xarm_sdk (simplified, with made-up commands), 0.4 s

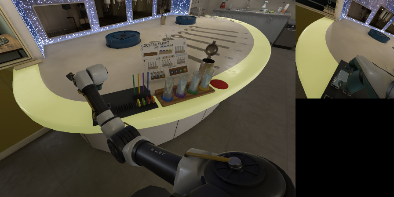R 683 -107 132, 5 25 -97, 98 -20 0, 17, tips 15 24 124, 15 68 125, 6 44 65, -10 41 57, -21 40 52. Base. Head -35 41. Camera 66 -51 595, 60 -43 -67, -58 -81 1
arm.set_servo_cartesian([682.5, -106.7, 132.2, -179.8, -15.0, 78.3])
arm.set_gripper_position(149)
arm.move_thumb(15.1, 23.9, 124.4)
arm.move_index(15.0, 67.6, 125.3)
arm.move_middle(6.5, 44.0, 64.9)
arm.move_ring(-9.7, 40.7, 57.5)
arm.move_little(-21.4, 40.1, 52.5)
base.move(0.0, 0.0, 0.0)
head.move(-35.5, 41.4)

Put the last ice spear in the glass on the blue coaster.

arm.set_servo_cartesian([661.2, -161.6, 159.8, -179.8, -15.0, 77.8])
arm.set_gripper_position(20)
arm.move_thumb(15.9, 32.8, 122.1)
arm.move_index(16.7, 58.7, 123.2)
arm.move_middle(6.5, 45.0, 63.1)
arm.move_ring(-9.7, 41.8, 56.1)
arm.move_little(-21.3, 40.6, 51.6)
base.move(0.2, 0.1, 0.0)
head.move(-35.4, 41.3)
